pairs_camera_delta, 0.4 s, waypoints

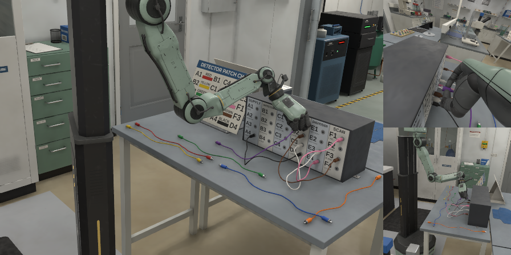R 436 9 1796, 28 78 56, 59 32 -74, 1, tips 22 41 128, 25 67 131, 8 54 76, -13 51 67. Base. Camera 831, 4 -93 -37

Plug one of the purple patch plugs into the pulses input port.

position x=+4 y=+0 z=+4 rotation rx=+0.0 ry=-1.2 rz=+0.3 grip=-1 thumb thumb_x=+2 thumb_y=+16 thumb_z=-8 index index_x=+3 index_y=-14 index_z=-8 middle middle_x=+0 middle_y=+0 middle_z=+0 ring ring_x=+0 ring_y=+0 ring_z=+0
